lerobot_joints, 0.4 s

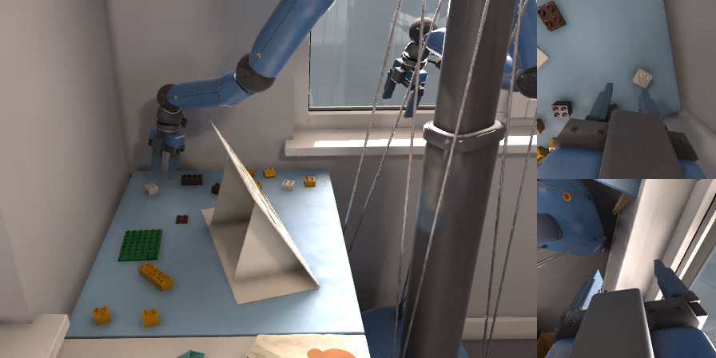R joints -13 -36 143 0 -93 -73, 261 -173 978, 24 6 -97, 97 -7 23, 94. L joints 23 29 46 -10 -70 97, 542 451 809, 0 18 -98, 89 45 9, 48. Torso joints 789. Base. Camera -887 974 1570, 75 -46 -47, -53 -85 -1
{"right_j1.pos": -13.3, "right_j2.pos": -36.1, "right_j3.pos": 143.0, "right_j4.pos": 0.0, "right_j5.pos": -92.7, "right_j6.pos": -73.0, "right_grip.pos": 100, "left_j1.pos": 22.8, "left_j2.pos": 28.5, "left_j3.pos": 45.5, "left_j4.pos": -10.3, "left_j5.pos": -70.0, "left_j6.pos": 97.3, "left_grip.pos": 51, "t1.pos": 788.7, "forward.pos": 0.0, "left.pos": 0.0, "turn_left.pos": 0.0}

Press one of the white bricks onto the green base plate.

{"right_j1.pos": -13.2, "right_j2.pos": -36.1, "right_j3.pos": 143.0, "right_j4.pos": 0.0, "right_j5.pos": -92.7, "right_j6.pos": -73.0, "right_grip.pos": 100, "left_j1.pos": 28.1, "left_j2.pos": 29.3, "left_j3.pos": 45.8, "left_j4.pos": 0.1, "left_j5.pos": -65.3, "left_j6.pos": 124.8, "left_grip.pos": 51, "t1.pos": 788.7, "forward.pos": -0.1, "left.pos": 0.0, "turn_left.pos": 0.0}
